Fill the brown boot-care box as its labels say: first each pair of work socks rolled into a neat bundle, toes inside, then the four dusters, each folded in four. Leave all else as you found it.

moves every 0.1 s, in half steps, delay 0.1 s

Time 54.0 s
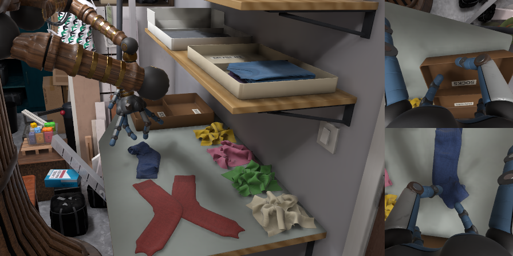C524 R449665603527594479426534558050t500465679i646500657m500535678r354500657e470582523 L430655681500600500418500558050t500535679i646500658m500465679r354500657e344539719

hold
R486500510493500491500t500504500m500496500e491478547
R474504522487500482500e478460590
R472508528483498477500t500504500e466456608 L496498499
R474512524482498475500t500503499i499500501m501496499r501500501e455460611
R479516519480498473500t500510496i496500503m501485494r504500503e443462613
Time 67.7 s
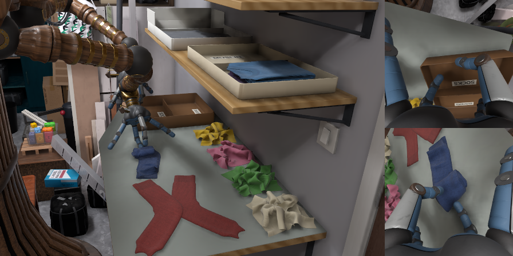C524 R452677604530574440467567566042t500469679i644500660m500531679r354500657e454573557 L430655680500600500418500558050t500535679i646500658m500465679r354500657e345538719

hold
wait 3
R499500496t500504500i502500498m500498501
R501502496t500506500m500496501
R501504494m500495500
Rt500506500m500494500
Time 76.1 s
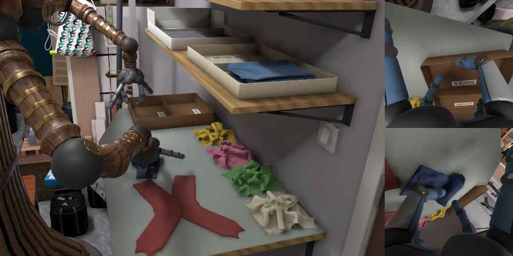C524 R459672568498568573498427568033t500473679i646500658m500526679r354500658e440595418 L430655680500600500418500558050t500535679i646500658m500465679r354500657e344539719

R498482502478500499500
R499482506474500498500
R496482512470500499500
R496482512468500499500
R498484514466498499500
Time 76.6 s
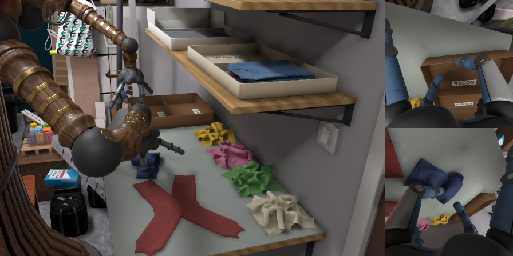C524 R458668569498583555498444583044t500469679i646500657m500532679r354500658e449592426 L430655680500600500418500558050t500535679i646500658m500465679r354500657e344539719

R496486516466498499500
R495488518464500497500
R495490518464500497500
R497494518464500499500e560460612
R497498518464500499500e553460617
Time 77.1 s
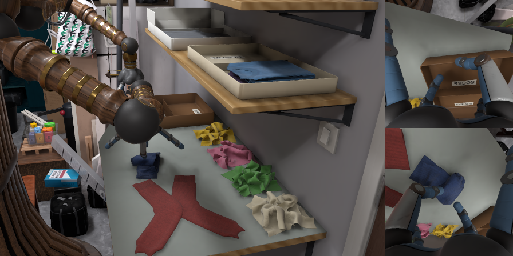C524 R458666573499597525497475597044t500469679i646500657m500532679r354500658e468583449 L430655680500600500418500558050t500535679i646500658m500465679r354500657e344539719

R497498518464498499500
R495498518464498499500
R495498518466498497500
R497500518468498497500
R497500518470500498500
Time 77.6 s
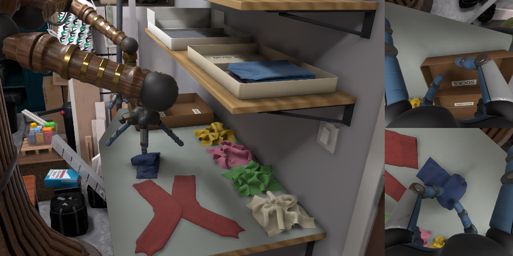C524 R457666577500600491495509599044t500469679i646500657m500532679r354500658e478574480 L430655680500600500418500558050t500535679i646500658m500465679r354500657e344539719

R497500518472500498500
R498500516474500498500
R498500516474498498500
R496502516476498498500
R496502514478500499500e487492573
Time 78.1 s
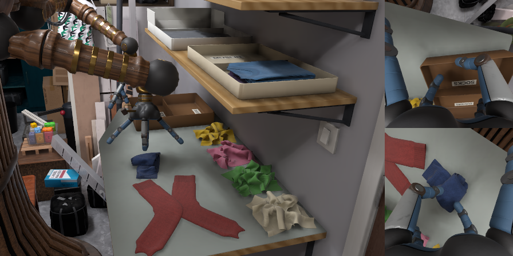C524 R457666581501594465495535594044t500469679i646500657m500532679r354500658e478572505 L430655680500600500418500558050t500535679i646500658m500465679r354500657e344539719

R497500506486500498500e491494545
hold
hold
hold
hold
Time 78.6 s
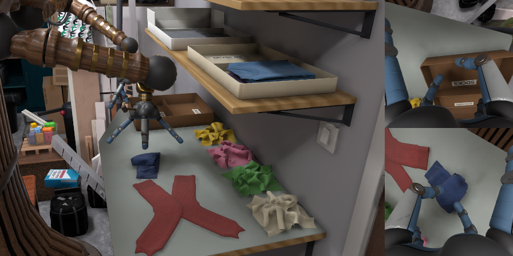C524 R457666582502590457495543590044t500469679i646500657m500532679r354500658e476571515 L430655680500600500418500558050t500535679i646500658m500465679r354500657e344539719

hold
Re496512499
Re493528493
Re489542490
Re485550490
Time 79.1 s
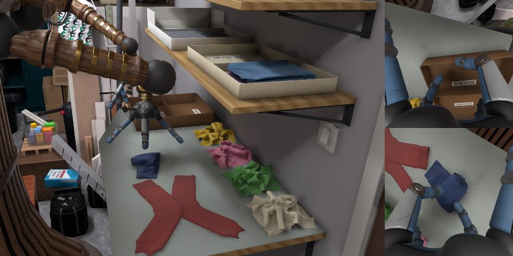C524 R457666583502590457495543590044t500469679i646500657m500532679r354500658e476574514 L430655680500600500418500558050t500535679i646500658m500465679r354500657e344539719

R498500498e483550491
Re486536496
hold
hold
R497502510490494499500t500497500m500502500e497478546
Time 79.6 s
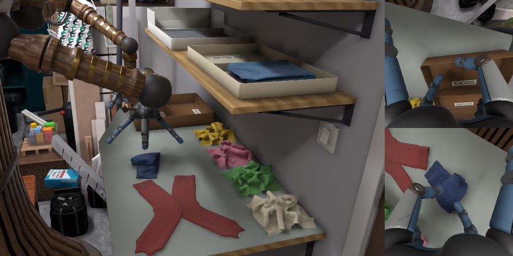C524 R457666583502590457495543590044t500469679i646500657m500532679r354500658e473584511 L430655680500600500418500558050t500535679i646500658m500465679r354500657e344539719

R493506521480490497500t500496500m500504500e491462588
R492512527474488496500t500496500e482456606
R495518521472486496500e472466607
R496522512478490497500e471476587
R498526502486494498500e474484563
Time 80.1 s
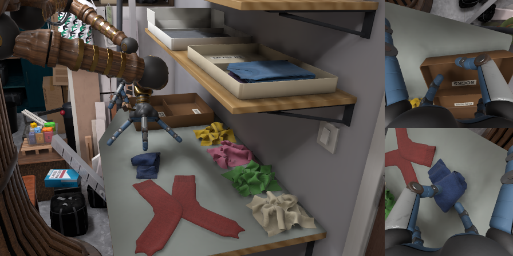C524 R456670588509579440488561579052t500464679i646500657m500536679r354500658e469576532 L430655681500600500418500558050t500535679i646500658m500465679r354500657e344539719

R501528494494496499500e484484540
R500530490e490488527
R499518492e496492514
R498504498e497500508
hold
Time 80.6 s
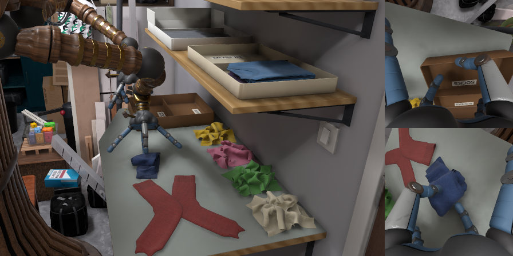C524 R456676587511576436487565575052t500464679i646500657m500536679r354500658e465572542 L430655680500600500418500558050t500535679i646500658m500465679r354500657e344538719

hold
R499500496t500503500m500497500
R499502494t500505500m500495500
R501502494t500505500m500495500
R501502496t500505500m500495500
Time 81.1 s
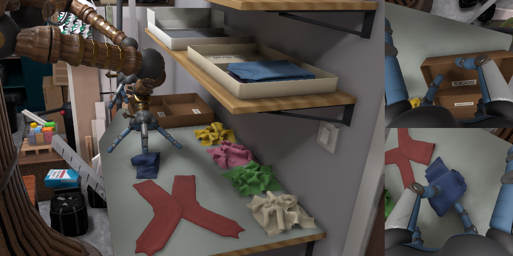C524 R456677586511577437486564575046t500468679i646500657m500533679r354500658e466572541 L430655680500600500418500558050t500535679i646500658m500465679r354500657e344538719

R499502496t500505500m500495500
R499502496t500505500m500495500
R499502494t500505500m500495500
R499502494t500505500m500494500
R499504494t500505500m500494500
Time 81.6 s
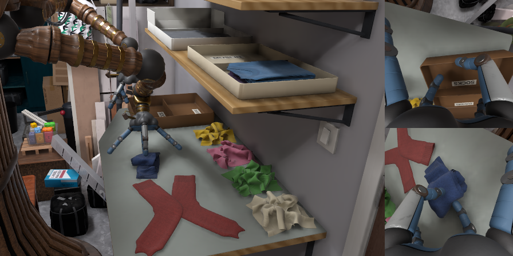C524 R456678586511577437486564575032t500475679i646500657m500526679r354500658e466572541 L430655680500600500418500558050t500535679i646500658m500465679r354500657e344538719

Rt500505500m500494500
R501502496t500506500m500494500
R501502494t500506500m500494500
R499504494t500506499m500493499
R499504494t500506499m500493499
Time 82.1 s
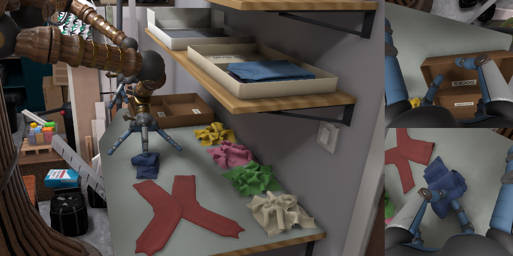C524 R457679585511577437486564575016t500483679i646500657m500518680r354500658e466573540 L430655680500600500418500558050t500535679i646500658m500465679r354500657e344538719

Rt500506499m500493499
R499502494t500505500m500493499
R499504494t500506500m500493499
Rt500503499m500496498
R499502496t500515492i497500503m500480489r502500502
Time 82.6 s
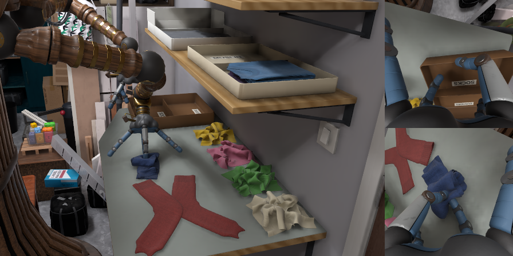C524 R457680584511577437486564575008t500486681i646500657m500513681r354500658e466574540 L430655680500600500418500558050t500535679i646500658m500465679r354500657e344538719

Rt500526483i493500506m500465476r506500505
Rt500533477i492500506m500456465r508500507
Rt500532477i492500506m500456465r508500507
Ri492500506r508500506
Ri492500505r508500506
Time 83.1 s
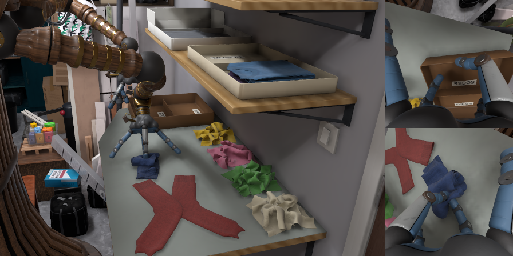C524 R457680584511577437487564575005t500488680i637500664m500512680r362500664e466574539 L430655680500600500418500558050t500535679i646500658m500465679r354500657e344539719

Ri492500505r508500505
Ri492500505r508500505
R499500496502500500500i492500505
R499492494510502501500i492500505r507500504
R499484492520502503500i491500504r506500503
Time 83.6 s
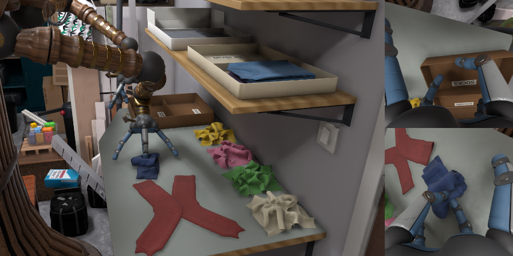C524 R457680584511578438487563576005t500488680i625500672m500512680r373500672e466574539 L430655680500600500418500558050t500535679i646500658m500465679r354500657e344538719

R500482488526502504500i492500504r506500503
R500480486526502504500r505500502e532480438
R500480484523504506500r505500502e530478436
R500482484523504506500r505500502
R501484482524502504500
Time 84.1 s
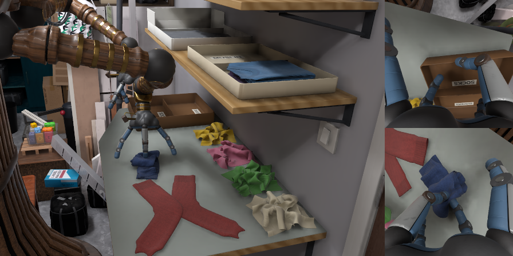C524 R457676582507590457487544589005t500489680i616500677m500513680r382500676e475568522 L430655680500600500418500558050t500535679i646500658m500465679r354500657e344539719

R501484478526502504500i499500500
R502484476526504504500
R502484474524504504500
R502486472524502504500
R502488472524502504500e505496414
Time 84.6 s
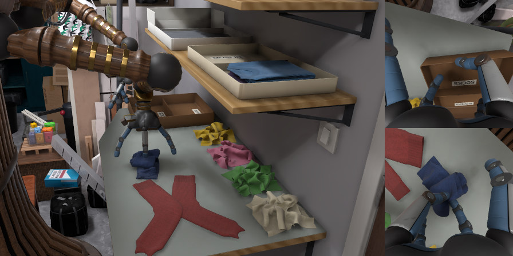C524 R458672577503598479488521597004t500489679i615500677m500513681r384500677e480566499 L430655680500600500418500558050t500535679i646500658m500465679r354500657e344539719

R502488472524502504500e501496411
R502490470524504504500e496504408
R503492468526504504500m500455464e488512405
R503494468526502504500e484510405
R501494470526502504500
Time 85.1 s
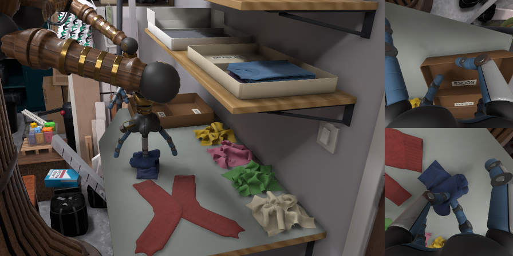C524 R459669570500600503490497599004t500490679i615500677m500514681r384500677e480566473 L430655680500600500418500558050t500535679i646500658m500465679r354500657e344539719

R501496470524502504500t500529479
R502498470524502502500
R502500470526504502500
R502502470526504502500
R500504472526502502500
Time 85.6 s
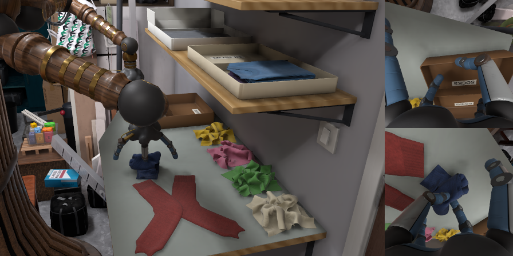C524 R460669563498596527493473596004t500490679i615500677m500514681r384500677e471570447 L430655680500600500418500558050t500535679i646500658m500465679r354500657e344539719

R500506474524502502500
R502506476524502502500
R501506478526502502500
R501508478526504502500
R501512478524504502500
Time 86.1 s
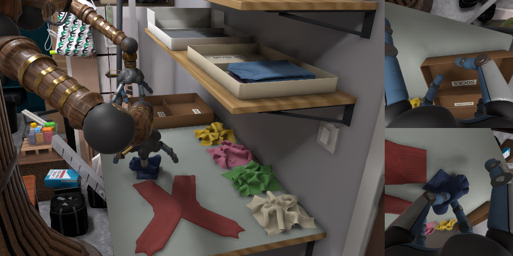C524 R460670557498587549495451587004t500491678i615500677m500514682r384500677e457577425 L430655680500600500418500558050t500535679i646500658m500465679r354500657e344539719

R499514482524502502500e456510455
R498514484526502502500e459508462
R500514488526502502500e464508468
R500516490524502500500e475504478
R499514492522504499500
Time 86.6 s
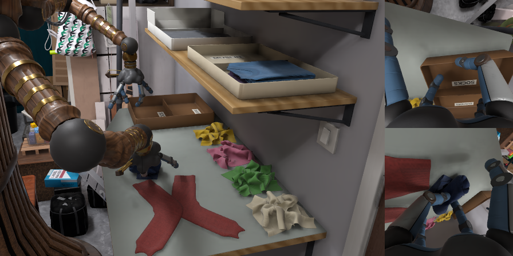C524 R461674554498573568498432573004t500491678i615500677m501515682r384500677e444581413 L430655680500600500418500558050t500535679i646500658m500465679r354500657e344539719

R499510494514502500500
R499504496506500501500m499453462
hold
hold
hold
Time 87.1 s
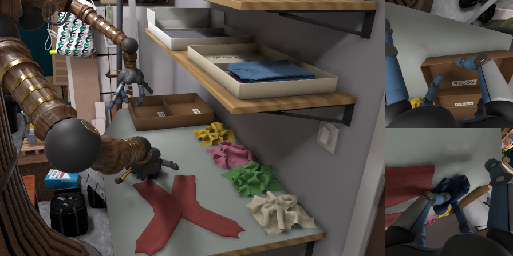C524 R461676553498567574499426567004t500492678i615500677m501515682r384500677e442580411 L430655680500600500418500558050t500535679i646500658m500465679r354500657e344539719

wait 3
R498496500t500525482i502500499m499456465r499500500
Rt500513490i512500494m499471479r489500494
R498494498t500496498i523500487m499494492r480500488
R498494498t500487501i522500487m499506497r478500487
R498494500t500487502i516500489m499508498r481500487
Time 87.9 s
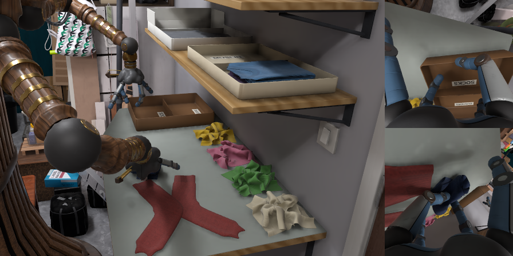C524 R461675553498567574499426567005t500490677i625500672m500515681r375500672e442580410 L430655680500600500418500558050t500535679i646500658m500465679r354500657e344539719

R498494500t500489502i512500491m500510500r488500490
R498494500t500495501m500505501
Rt500500499m500501501
R498496500t500503499m500499500
Rt500508496i498500502m500491495r497500497
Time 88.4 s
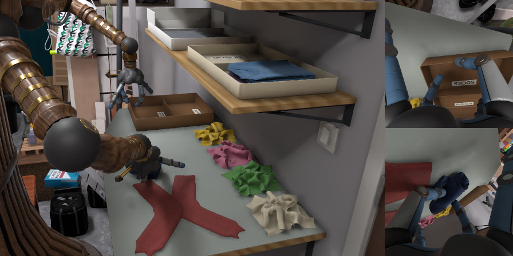C524 R461674553498567574499426567028t500476679i646500658m500523679r360500663e442580410 L430655680500600500418500558050t500535679i646500658m500465679r354500657e344539719

R498498498t500512494i494500505m500484491r501500500
Rt500511494i490500508m500484491r504500503
Ri491500507r505500504
R498498498t500504498m500494496r501500501
R498488486t500499500i501500500m500500499r496500497
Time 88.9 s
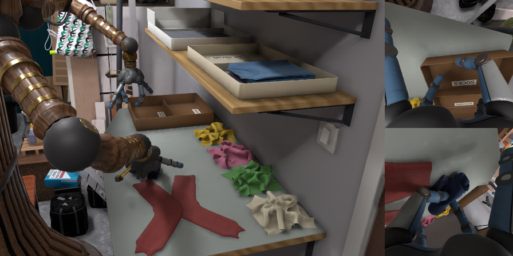C524 R461673553498567574499426567007t500486674i638500664m500512673r366500668e442579410 L430655680500600500418500558050t500535679i646500658m500465679r354500657e344539719

R498476473498500500500t500489503i507500495m500511503r491500493
R499474467488498498500t500483504i510500492m500519505r491500492
R499476467478496499500t500483504i508500493m500519506r494500495
R501478464470494499500t500491502m500512504r495500496
R502478462464494499500
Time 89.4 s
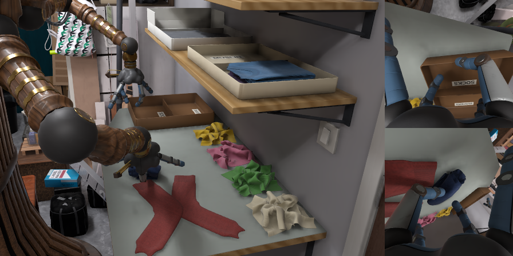C524 R461669546498573568497432573038t500471678i644500659m500528677r362500664e442572407 L430655680500600500418500558050t500535679i646500658m500465679r354500657e344539719

R502478460464492497500i504500497m500501500
R503480456466488497500r495500496
R503482456468486497500i503500497r496500496
R504484458470486496500
R504486458474486496500
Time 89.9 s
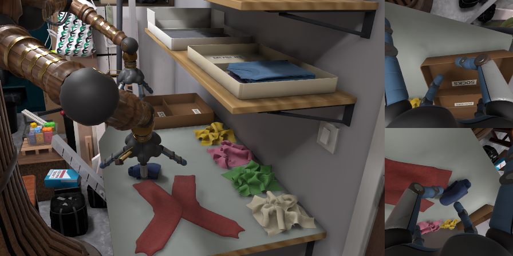C524 R462664534496591541489459590045t500467679i646500657m500532679r356500659e453553413 L430655680500600500418500558050t500535679i646500658m500465679r354500657e344539719

R504488462478488499500
R501492478486492500500
hold
hold
hold
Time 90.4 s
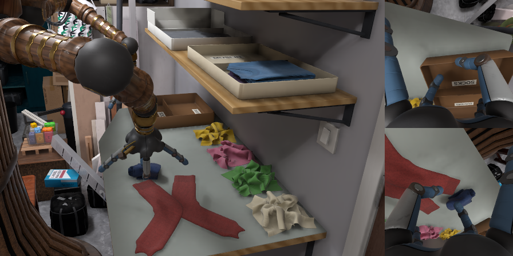C524 R463661526494597525480474594045t500467679i646500657m500532679r354500657e458542418 L430655680500600500418500558050t500535679i646500658m500465679r354500657e344539719

hold
hold
Le498522500
Le484544500
Le476558498
Le474564496
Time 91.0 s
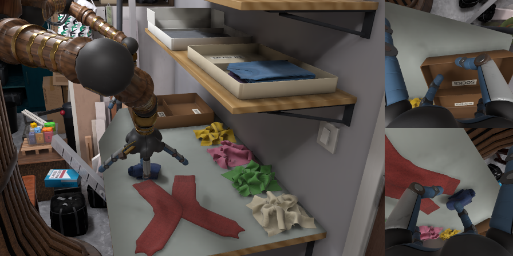C524 R463662526494597525480474594045t500467679i646500657m500532679r354500657e458542418 L430655680500600500418500558050t500535679i646500658m500465679r354500657e342543719

Le481566493
Le483566491
R498500498 Le483564489
Le484564487
Le488566484
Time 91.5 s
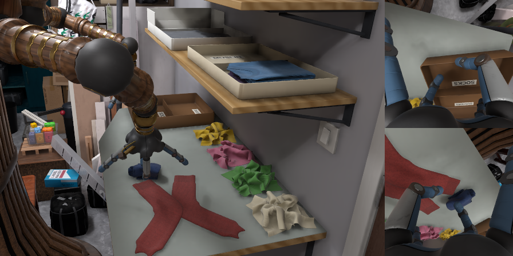C524 R463661526494597525480474594045t500467679i646500657m500532679r354500657e458542418 L430655680500600500418500558050t500535679i646500658m500465679r354500657e335561717

Le489566482
Le491564480
Le493564479
Le495562477
Le498562475
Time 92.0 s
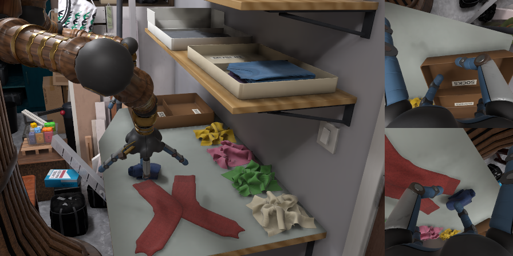C524 R463662526494597525480474594045t500467679i646500657m500532679r354500657e458542418 L430655680500600500418500558050t500535679i646500658m500465679r354500657e330579711

Le500562474
Le502560472
Le504556472
Le505538481
hold
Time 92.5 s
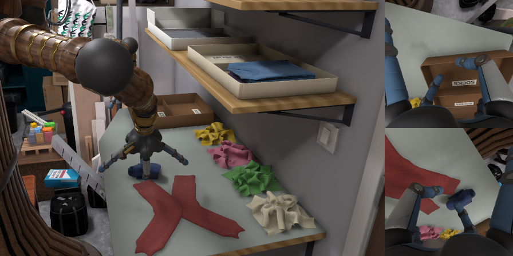C524 R463662526494597525480474594045t500467679i646500657m500532679r354500657e458542418 L430655680500600500418501558050t500535679i646500658m500465679r354500657e328595703

hold
hold
Re495518495
Re484542483
Re477558478
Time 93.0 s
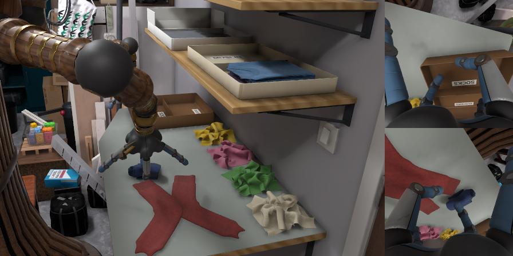C524 R463662526494597525480474594045t500467679i646500657m500532679r354500657e458544417 L430655680500600500418500558050t500535679i646500658m500465679r354500657e328597702

Re475562480
Re472564482
Re472564484
R498500500e473564490
Re471566492
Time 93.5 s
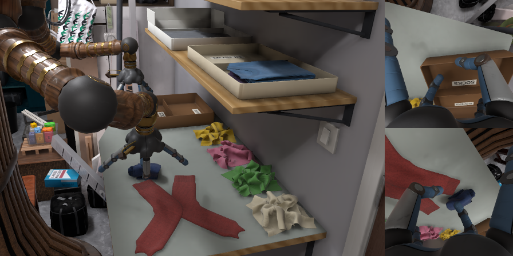C524 R463661526494597525480474594045t500467679i646500657m500532679r354500657e450560411 L430655680500600500418500558050t500535679i646500658m500465679r354500657e328597703

Re469566491
Re468564495
Re468566499
Re469562501
Re469564505
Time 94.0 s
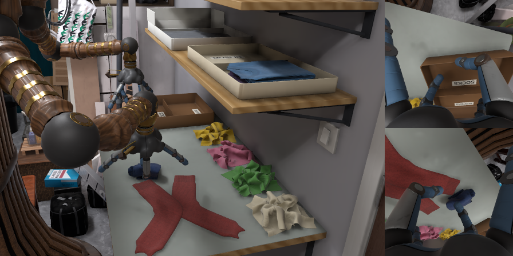C524 R463661526494597526480474594045t500467679i646500657m500532679r354500657e441578409 L430655680500600500418500558050t500535679i646500658m500465679r354500657e328597703

Re468564509
Re466564511
Re467562515
Re473552516
hold
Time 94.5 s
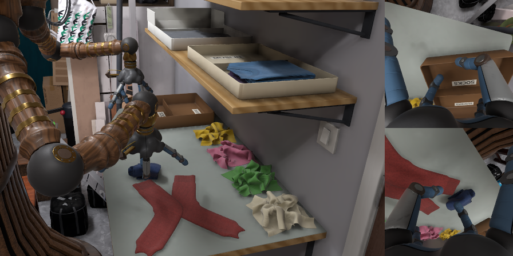C524 R463662526494596526480474594045t500467679i646500657m500532679r354500657e431596410 L430655680500600500418500558050t500535679i646500658m500465679r354500657e329597703

hold
hold
Lt500506502i497500502m500494502r503500502
Lt500527507i488500510m500473507r513500510
Lt500553506i475500517m500447506r525500517
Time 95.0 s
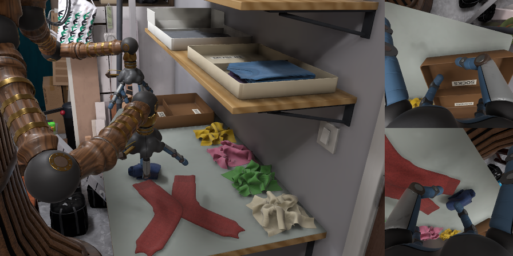C524 R463662526494597525480474594045t500467679i646500657m500532679r354500657e429599411 L430655680500600500418500558052t500536679i645500658m500465679r354500658e329597703

Lt500562500i469500518m500435499r531500518
Lt500548494i474500513m500448494r525500513
Lt500526493m500471493
hold
Lt500504498
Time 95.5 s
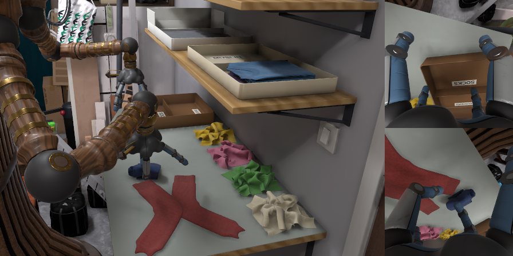C524 R463662526494597525480474594045t500467679i646500657m500532679r354500657e429599411 L430655680500600500418500558193t500607680i611500678m500394681r388500678e329597703

hold
Lt500501500r501500500
R501498492498504500500 L502498486500502500500t500490500i495500500m500505500r506500500e511488510
R507496479496512499500 L510498461500510500500t500486500i489500500m500510500r511500500e527466522
R511496467492518499500 L517498442500516500500i488500500m500511500r512500500e541472520
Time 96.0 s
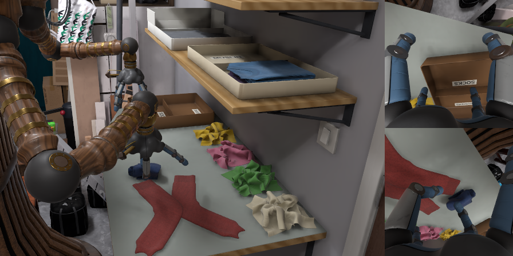C524 R463662526495597525481475595045t500467679i646500657m500532679r354500657e429599411 L430655679500600500419500558195t500609679i609500679m500392679r391500679e329596703

R514496462492520501500 L518498434500518500500t500492500i489500500m500510500r512500500e547494509
R514496462492520501500 L519498430500520500500t500495500i489500500m500510499r511500500
R514496462490520500500 L519498428500520500500t500496500i489500500m500510499r511500500
R516498460490522500500 L521498426498522500500t500495500i491500500m500510500r505500500
R518498458490524500500 L520498422498522500500t500494500i496500500m500505500r505500500
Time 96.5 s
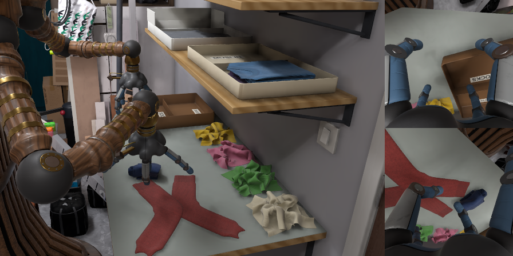C524 R467661516498598518499482598045t500467679i646500657m500532679r354500657e426597408 L436655661500600500430499572164t500593679i590500679m500409679r410500679e342593706

R519498456488524502500 L519498416500522500500t500497500i499500500m500501500r501500500
R519498456488524502500 L519500412500522498500t500497501i488500501m500512501r513500501
R519498456488526500500 L522500408498520498500t500502500i499500500m500501500r501500500
R521498457488528500500 L520502406498520500500t500497500r500500499e591492489
R523498455488528500500 L521504404500520500500r496500499e604470493
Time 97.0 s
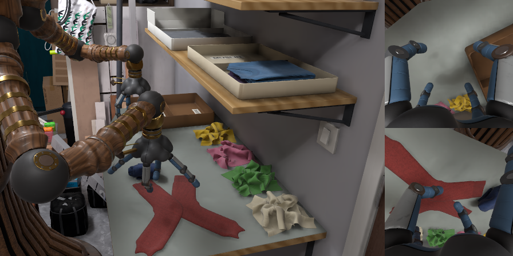C524 R473661504500600507524493597045t500467679i646500657m500532679r354500657e425595406 L442655638500600500447500585149t500588680i580500680m500420680r419500680e361597703

R523498455490528500500 L522504404500520500500e602484479
R523500455494530501500 L521504402498522500500e594506464
R523500455498532500500 L519506402498522500500
R523500455500532500500 L518506406498520498500
R523502457498532500500 L520506410498520498500
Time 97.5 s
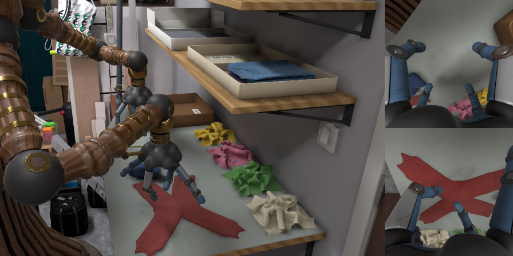C524 R480661491500600500551500586045t500467679i646500657m500532679r354500657e422595404 L448657610500600500465499594150t500585679i585500679m500416679r416500679e389595695

R522502461498530498500 L519508414500520500500
R524502461500528498500 L517508416500518500500
R522502463500528500500 L516508420498516498500
R521504467498528500500 L514508423498516498500
R519504470498526500500 L513508429498516500500
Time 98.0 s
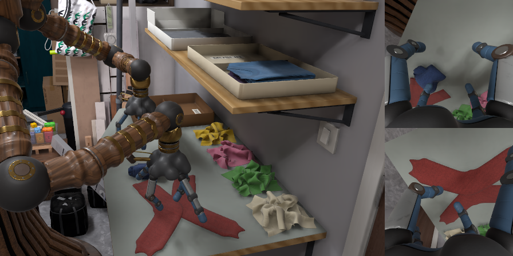C524 R487662479499600501574500568045t500467679i646500657m500532679r354500657e416597402 L454659586500600501483499599150t500585679i585500679m500415679r416500679e410598679

R518504472500524498500 L514508433498516500500e548498451
R518502472500522498500 L512508435498516498500e546496450
R518502474498522500500 L511508439498514498500e540500449
R516504476498522500500 L509506453498510500500e530502460
R515504478500520498500 L503502478
